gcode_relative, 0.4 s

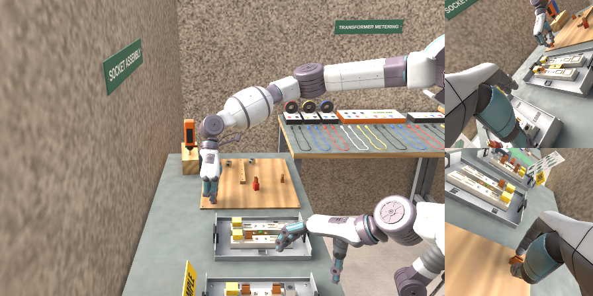R 839 -64 888, -1 -1 -100, 7 100 -1, 8, tips 21 39 153, 23 78 155, 9 54 93. L 557 345 971, 31 -4 -95, -84 45 -30, 119, tips 22 14 152, 30 -130 154, 6 -130 154. Base. Camera 698 1068 1592, 9 -91 -41, -100 -9 -1

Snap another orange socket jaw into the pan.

T1 G91 G1 X0.1 Y-0.1 Z-0.8 A0.0 B0.0 C0.0 S1.2
T1 M100 (thumb) -0.2 4.7 -0.2
T1 M100 (index) 0.1 -4.2 0.0
